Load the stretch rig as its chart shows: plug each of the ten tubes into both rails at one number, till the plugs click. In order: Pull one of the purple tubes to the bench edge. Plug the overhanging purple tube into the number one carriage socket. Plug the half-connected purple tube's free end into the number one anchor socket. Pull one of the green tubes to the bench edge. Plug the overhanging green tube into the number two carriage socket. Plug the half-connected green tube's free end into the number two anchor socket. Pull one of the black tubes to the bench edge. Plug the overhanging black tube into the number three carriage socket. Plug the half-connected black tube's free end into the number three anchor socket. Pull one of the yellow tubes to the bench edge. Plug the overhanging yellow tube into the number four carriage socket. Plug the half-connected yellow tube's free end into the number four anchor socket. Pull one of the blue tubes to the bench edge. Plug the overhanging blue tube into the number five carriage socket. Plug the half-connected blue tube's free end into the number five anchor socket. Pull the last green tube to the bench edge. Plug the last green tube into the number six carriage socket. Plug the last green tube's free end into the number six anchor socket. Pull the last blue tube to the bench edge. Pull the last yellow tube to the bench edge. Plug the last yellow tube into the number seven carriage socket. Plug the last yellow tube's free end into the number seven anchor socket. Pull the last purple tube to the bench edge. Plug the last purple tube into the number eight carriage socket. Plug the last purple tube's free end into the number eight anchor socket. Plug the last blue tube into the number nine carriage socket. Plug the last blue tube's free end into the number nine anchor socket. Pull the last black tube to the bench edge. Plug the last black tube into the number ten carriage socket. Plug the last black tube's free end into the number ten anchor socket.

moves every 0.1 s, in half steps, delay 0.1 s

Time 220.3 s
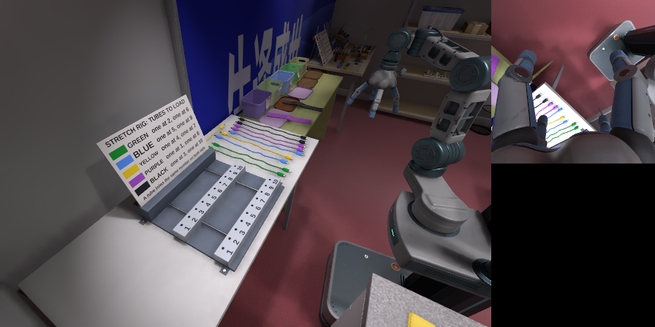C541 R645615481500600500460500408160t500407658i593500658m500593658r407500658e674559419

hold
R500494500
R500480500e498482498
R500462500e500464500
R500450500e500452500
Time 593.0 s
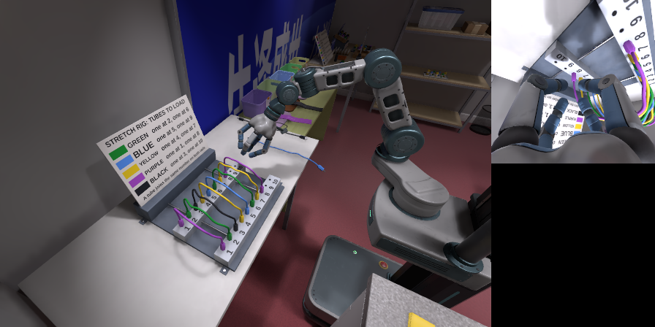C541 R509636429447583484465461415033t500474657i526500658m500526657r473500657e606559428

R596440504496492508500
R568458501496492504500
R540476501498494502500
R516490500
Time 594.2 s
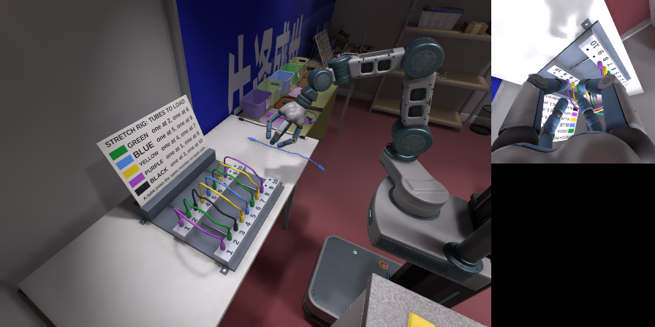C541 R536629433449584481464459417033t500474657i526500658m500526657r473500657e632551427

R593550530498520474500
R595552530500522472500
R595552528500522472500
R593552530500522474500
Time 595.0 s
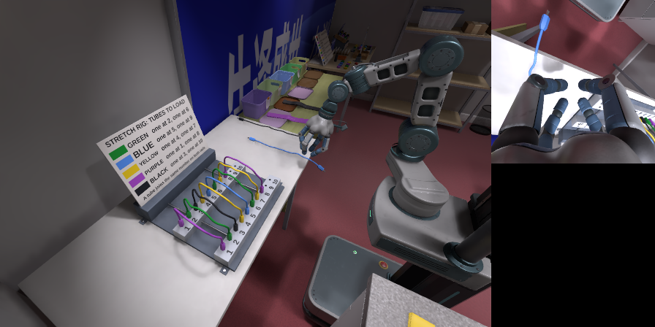C541 R578652446479597492425479437033t500474657i526500658m500526657r473500657e645549426

R593550530506524474500
R589550530506524476500
R582546527506522478500e504508510
R562534521506516484500
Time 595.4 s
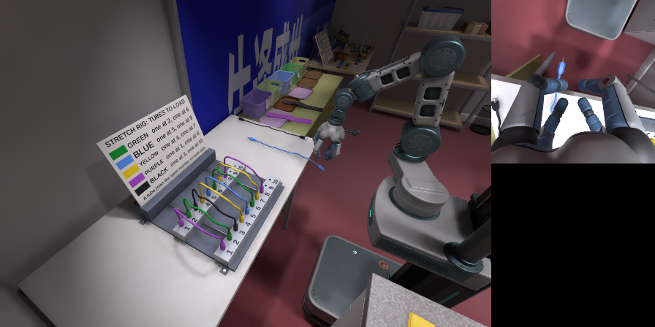C541 R595662452493600497415493449033t500474657i526500658m500526657r473500657e646549426

R540522513504510490500
R516510506502506494500
R506504502
hold
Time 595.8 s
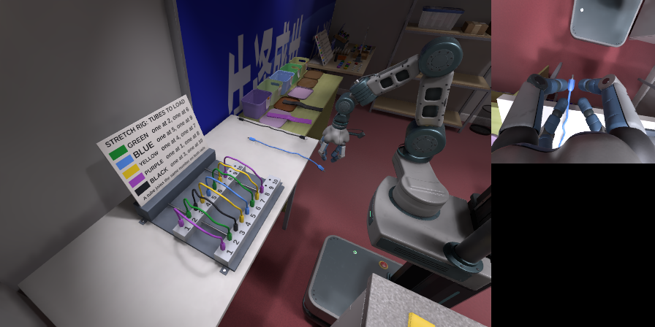C541 R603666454500600499411500455033t500474657i526500658m500526657r473500657e647550428

hold
R498500500
R496500500
R492502502500502496500
R486504508496506492500
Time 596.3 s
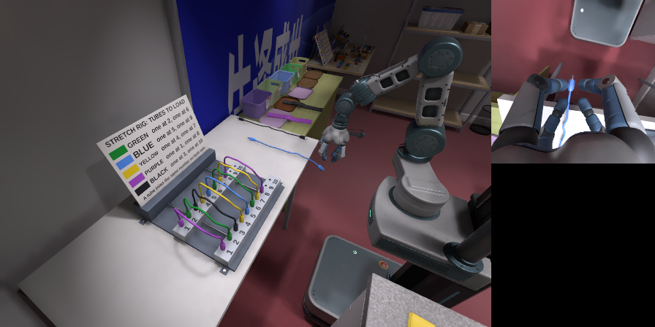C541 R603666454500600499411500455033t500474657i526500658m500526657r473500657e646550428

R478508512494512486500
R470510517492514482500
R466512519492516480500
R466514519492516480500
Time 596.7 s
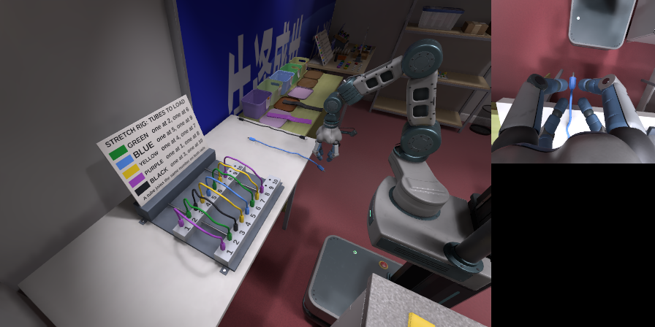C541 R597668458512599493407509464033t500474657i526500658m500526657r473500657e634554434

R468512519492514480500
R472510514494512484500
R480506510496508488500
R492504504498504494500
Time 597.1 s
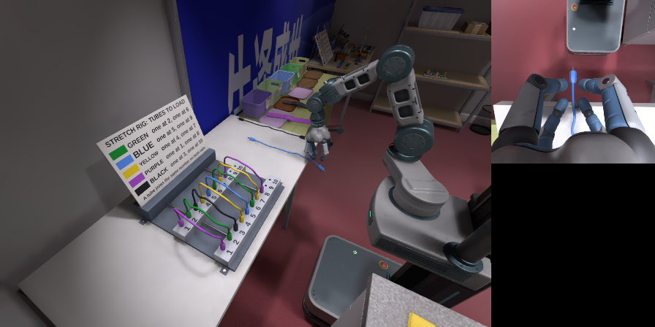C541 R592670460523596486406519471033t500474657i526500658m500526657r473500657e622559440

R498502502
hold
hold
R504518498
R508536496
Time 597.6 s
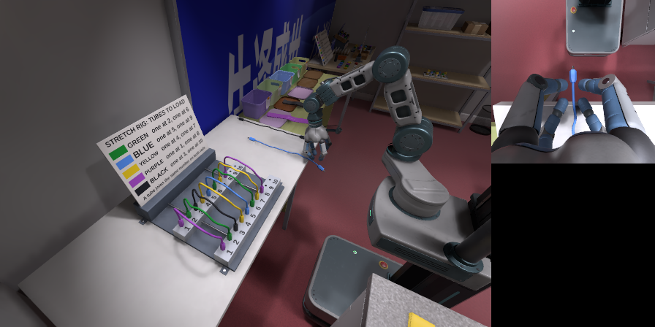C541 R592670461524596486406519472033t500474657i526500658m500526657r473500657e621560440

R510542494
R510536494
R508532496
R508530496
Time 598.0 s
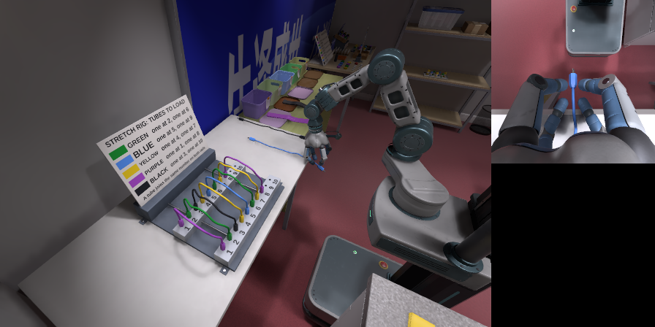C541 R593678460524596486406519472033t500474657i526500658m500526657r473500657e619562442

R504520498
hold
hold
hold
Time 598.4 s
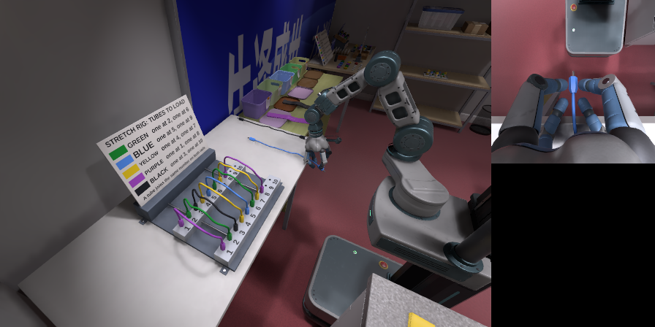C541 R594682459524596486406519472033t500474657i526500658m500526657r473500657e617564443

Rt500504500i495500500m500495500r504500500
hold
Rt500505500i494500500m500495500
Rt500505500i494500499m500495500r504500500
Rt500505500i494500499m500495500r504500500
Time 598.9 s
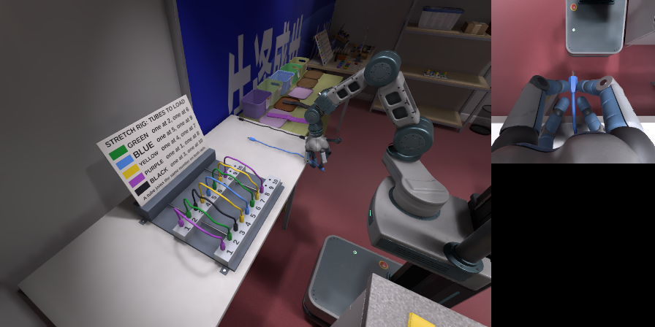C541 R594682459524596486406519472025t500478657i522500658m500522657r477500657e617564443

Rt500505500i495500500m500495500r504500500
Rt500505500i496500500m500495500r504500500
Rt500505500i496500500m500495500r504500500
Rt500505500i495500500m500495500r504500500
